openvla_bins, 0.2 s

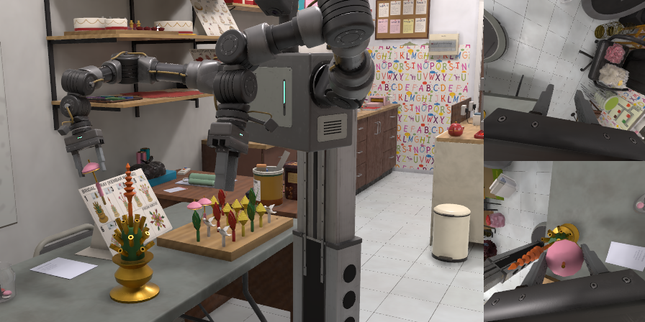R -469 30 1788, 26 96 -4, -95 26 17, 62. L -36 49 1186, -11 99 -11, -35 -14 -93, 41. Base. Camera 769, -2 -98 -19

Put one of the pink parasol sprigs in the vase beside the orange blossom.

136 136 115 134 127 114 121 128 128 128 128 128 128 95 128 128 128
